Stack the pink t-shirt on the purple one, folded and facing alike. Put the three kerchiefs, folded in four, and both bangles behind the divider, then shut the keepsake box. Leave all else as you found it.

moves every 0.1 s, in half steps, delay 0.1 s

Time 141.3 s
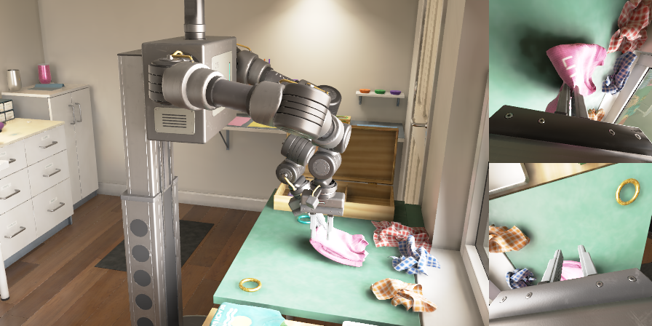C518 R552653550501600505403500526030e529554498 L563667597549586487583449477005e566576644

L505448513501500506500e517422490
L505446513501500506500e515424494
L502446514501500506500e511420493
L502448514503500506500e512430501
L504448515e510434503
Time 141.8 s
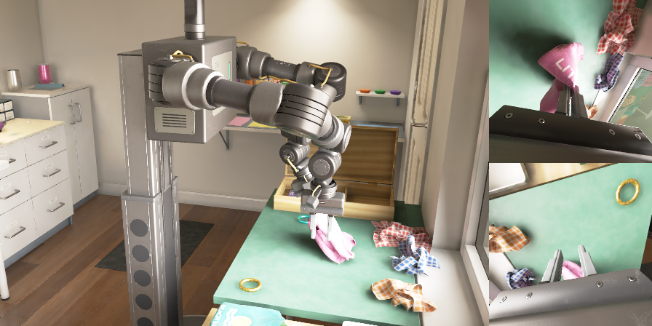C518 R552653550501600505403500526030e529554498 L564655600545588487585453477005e569560642

L504450517502498504500e508432503
L505454525e509434513
L508458535502500504500e513448528
L509466545
L510470552
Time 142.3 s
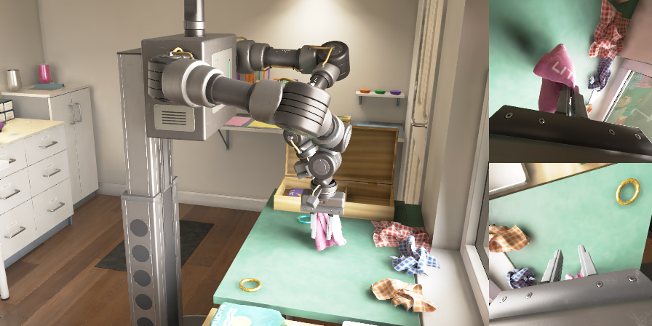C518 R552653550501600505403500526030e529554498 L565643608542590489587456477005e572543647

L514466552
L512470554
L512470554500500502500
L512470554
L512472548
